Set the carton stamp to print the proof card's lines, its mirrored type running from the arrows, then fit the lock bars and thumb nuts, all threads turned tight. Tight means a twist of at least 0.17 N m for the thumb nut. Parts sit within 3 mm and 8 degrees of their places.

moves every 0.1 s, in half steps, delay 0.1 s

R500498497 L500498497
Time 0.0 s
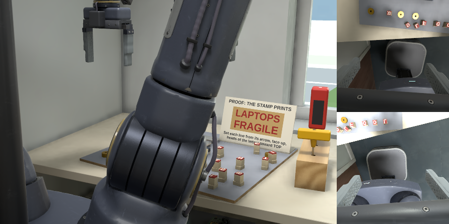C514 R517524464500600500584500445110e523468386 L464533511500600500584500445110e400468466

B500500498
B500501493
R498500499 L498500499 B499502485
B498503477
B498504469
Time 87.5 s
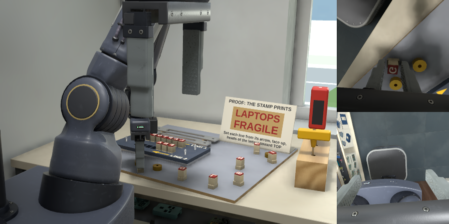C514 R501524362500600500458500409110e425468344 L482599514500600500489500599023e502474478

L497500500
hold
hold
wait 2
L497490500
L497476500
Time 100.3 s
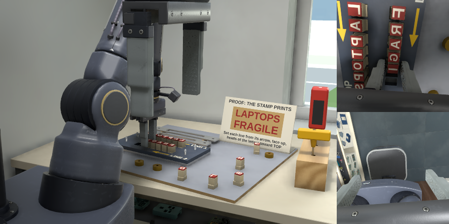C514 R501524362500600500458500409110e425468344 L486598552500600500444500417027e490479503

L498480499
L506462487
L520446467
L537452440500498500500
L556470411
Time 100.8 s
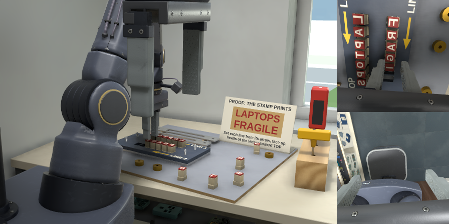C514 R501524362500600500458500409110e425468344 L489589548500600500444501417027e486474497

L567492395
L574502387
L573506389
L573506389
L571504390498498499500
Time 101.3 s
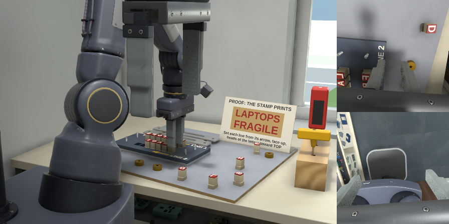C514 R501524362500600500458500409110e425468344 L507588520500600501444501417027e473468487

L571506387
L567506392
L561506405
L546504426
L532502449498498499500
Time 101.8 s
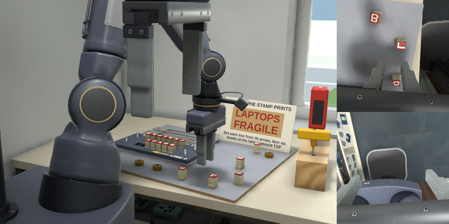C514 R501524362500600500458500409110e425468344 L524590494500600501445501417027e476468488

L517500473
hold
hold
L497498500
hold
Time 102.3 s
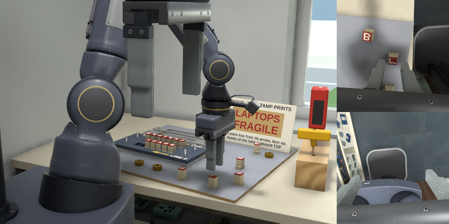C514 R501524362500600500458500409110e425468344 L528590489501600500445500416027e480469489

L497504500
L497512500
L497522500
L497532500
L497534500500502500500
L497528500
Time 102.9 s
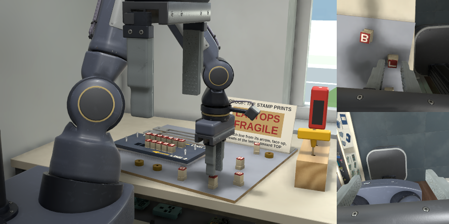C514 R501524362500600500458500409110e425468344 L527595489500600500445500416027e484470489

L497518500500500500480
L497510500
hold
hold
hold
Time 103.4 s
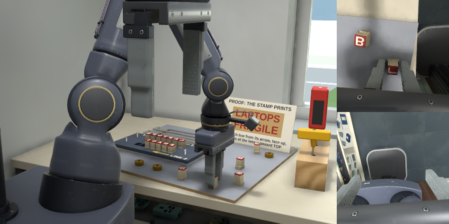C514 R501524362500600500458500409110e425468344 L527600489500600500445500416020e489472490

hold
hold
hold
L497486500
L497468500
L496442502500498500500
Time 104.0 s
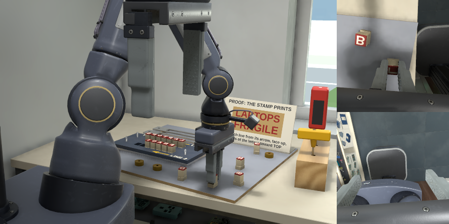C514 R501524362500600500458500409110e425468344 L527598489500600500445500417016e488472490

L491426511500488500500
L472434539500450500500
L449458570500410500500
L435480589499388502500
L432488594499382502500
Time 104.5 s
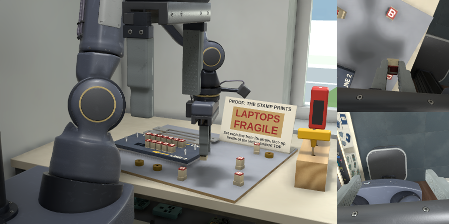C514 R501524362500600500458500409110e425468344 L520584499500600500485500401016e470467487

L432490594500380500500
L433490592502382501500
L433490595502380501500
L432492597502380501500
L432490594502380501500
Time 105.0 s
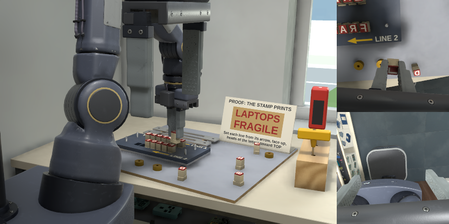C514 R501524362500600500458500409110e425468344 L503581523500600499580500440016e466466484

L432490594500382500500
L433490592500382500500
L433494595502380501500
L442504582502384501500
L449518570500388500500
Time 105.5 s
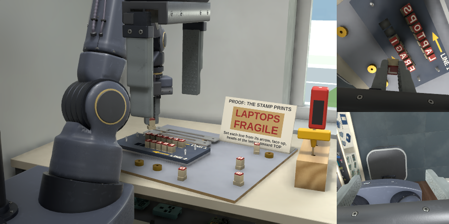C514 R501524362500600500458500409110e425468344 L487580548500600500591500542016e477469489

L470544542500416500500
L487566515502452501500
L497562500503478500500
L500540497
L498518499
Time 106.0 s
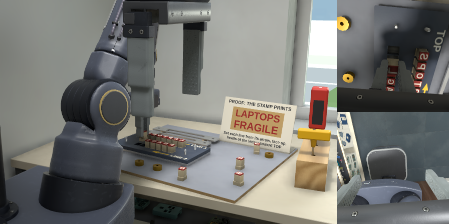C514 R501524362500600500458500409110e425468344 L481592555500600500555500583016e490477501

hold
hold
L500498497
hold
hold
L498500499
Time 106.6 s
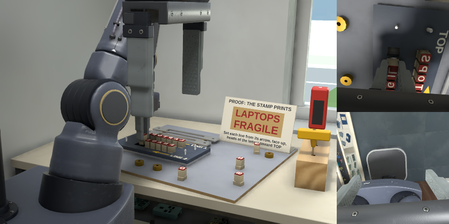C514 R501524362500600500458500409110e425468344 L481594555500600500556500583016e491478502

L498502499
L498506499
L498508499
L498508499
L498508499
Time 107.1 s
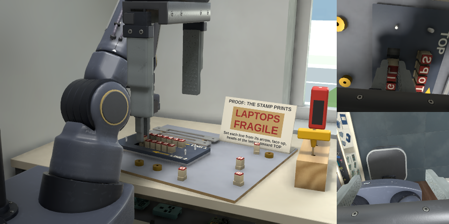C514 R501524362500600500458500409110e425468344 L481595555500600500556500583016e491479503

L498510499
L498510499
L498506499
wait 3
L498500499500500500511
hold
hold
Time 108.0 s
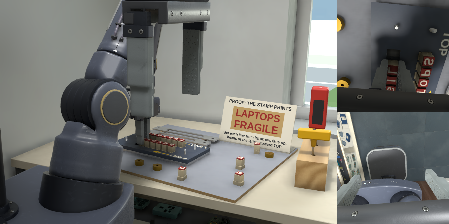C514 R501524362500600500458500409110e425468344 L482598555500600500556500583016e492480504

hold
hold
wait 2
L498486499
L501472498
L519456490
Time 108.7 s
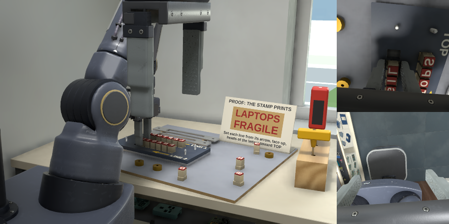C514 R501524362500600500458500409110e425468344 L482597555500600500556500583027e492480504

L545450480
L578462469500498500500
L606478467500496500500
L622492472499492502500
L625496485500488500500
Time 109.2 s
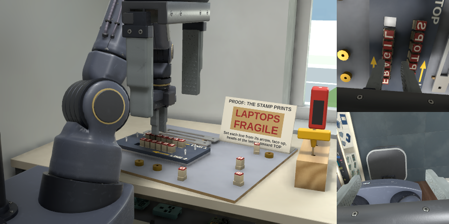C514 R501524362500600500458500409110e425468344 L497588550500600500555500584027e488474495

L628502497500484500500
L624504505498482499500
L624506508500480497500e565538510
L624506510501478498500e565542507
L627506510501478498500
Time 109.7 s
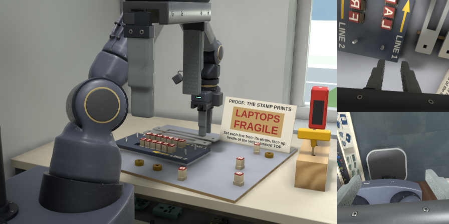C514 R501524362500600500458500409110e425468344 L530588549500600500542500591027e502480495

L623506509500480500500
L610504509501482498500
L591502506501484498500
L561500505500490497500
L539500504500494497500
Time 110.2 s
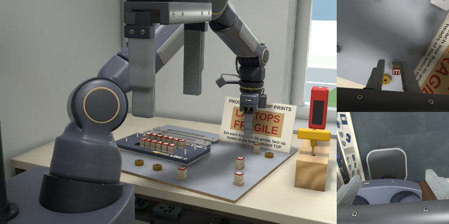C514 R501524362500600500458500409110e425468344 L560590551499600500526500597027e519494496

L517500501
hold
hold
L497496500500500500500
hold
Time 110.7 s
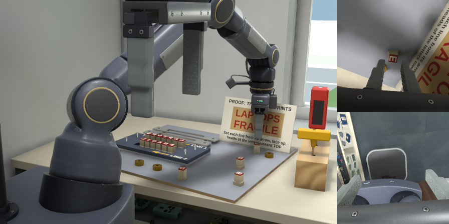C514 R501524362500600500458500409110e425468344 L566591552500600500523500597027e522497497

hold
L496506499500502500500
L496516499500504500500
L496528499500506500500
L497534500
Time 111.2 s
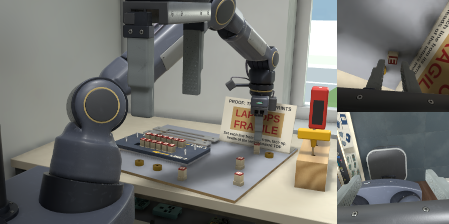C514 R501524362500600500458500409110e425468344 L565593552500600500525500597027e522498497

L497532497
L498522499501502498480
L497510500
L497506500
hold
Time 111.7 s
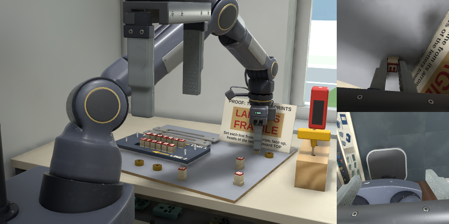C514 R501524362500600500458500409110e425468344 L565599552500600500527500596016e524501498

hold
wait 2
L497488497500510500500
L497470497500524500500
L496440499500546500500
L486420501500568500500
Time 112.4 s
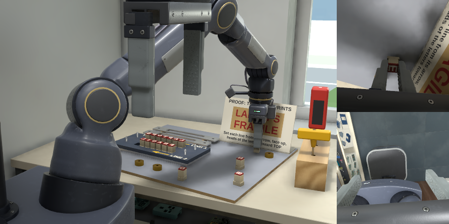C514 R501524362500600500458500409110e425468344 L565597552500600500535500594016e523499498

L444428508500588500500
L402454514499600502500
L375472518499606502500
L370478519500606500500
L365480518500608500500
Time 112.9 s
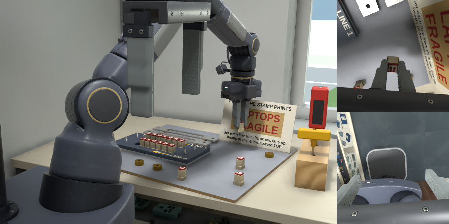C514 R501524362500600500458500409110e425468344 L549583555500600500590500543016e508486500

L367480519500606500500
L365482520499608502500
L367482519499606502500
L368482517502606501500
L374482517502602501500
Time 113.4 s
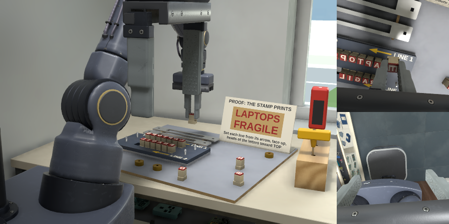C514 R501524362500600500458500409110e425468344 L514578560500600499587499450016e489477500

L377484517502600501500
L382488513499598502500
L398506500500602500500
L417536480500612500500
L449560470502602501500
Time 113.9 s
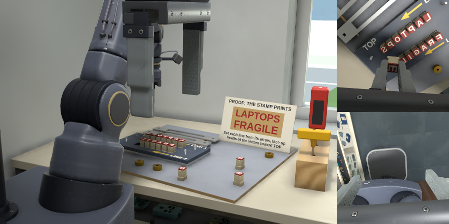C514 R501524362500600500458500409110e425468344 L484576563500600500514500401016e482474498

L476574472502586501500
L493568481500566500500
L499550492500544500500
L500528497500524500500
L498510499500510500500
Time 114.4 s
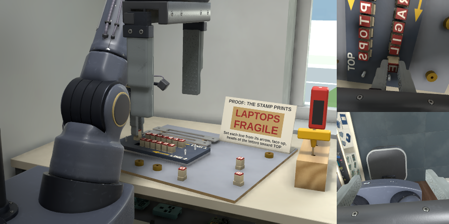C514 R501524362500600500458500409110e425468344 L477592558500600500448500415016e483477504

hold
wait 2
L500500497
L501502498
L501504498
L500508500
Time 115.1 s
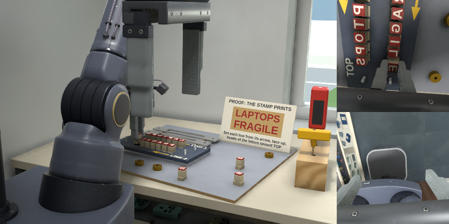C514 R501524362500600500458500409110e425468344 L477594558500600500444500417016e483478505

L498510499
L498510499
L498508499
L498508499
L498506499
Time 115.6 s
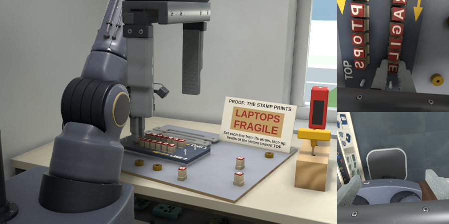C514 R501524362500600500458500409110e425468344 L477596558500600500444500417016e483479507

hold
hold
L498500499500500500511
hold
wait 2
L498500499
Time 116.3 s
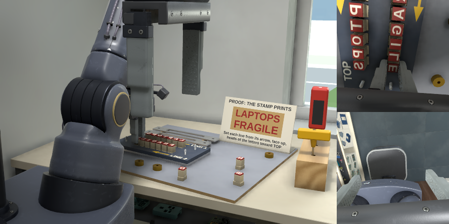C514 R501524362500600500458500409110e425468344 L477597558500600500444500417025e484479507

hold
L498496499
L498488499
L498474499
L502454501
L511444512501500498516
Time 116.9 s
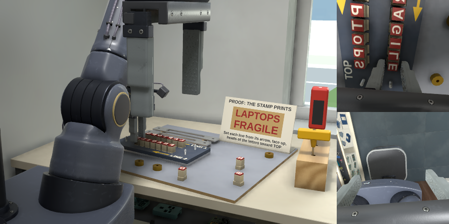C514 R501524362500600500458500409110e425468344 L477595558500600500444500417027e483478506

L539460541
L563488568
L577506583
L575510581
L567508569
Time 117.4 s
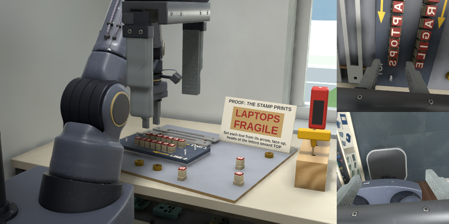C514 R501524362500600500458500409110e425468344 L489588570500600500444500417043e486481509

L553506555
L536502538
L520500522
L509500511
hold
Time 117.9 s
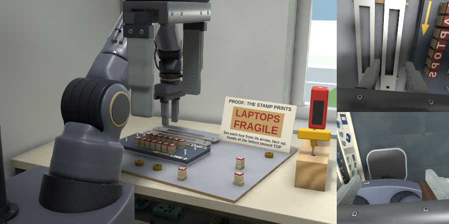C514 R501524362500600500458500409110e425468344 L502590583500600500444500417043e492490517

hold
hold
L497508497
L497522497
L498538499
L498544499
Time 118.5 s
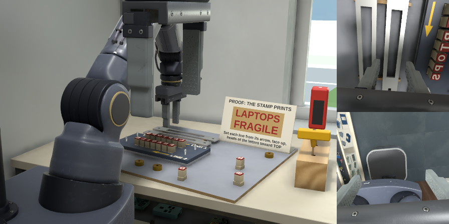C514 R501524362500600500458500409110e425468344 L502592584500600500444500417043e492491518

L498540499
L497528497500500500483
L498516499
L498506499
hold
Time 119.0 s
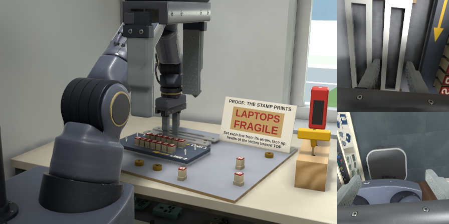C514 R501524362500600500458500409110e425468344 L502601583500600500445500417043e494496521

hold
hold
hold
L498488499
L498474499
L497452495
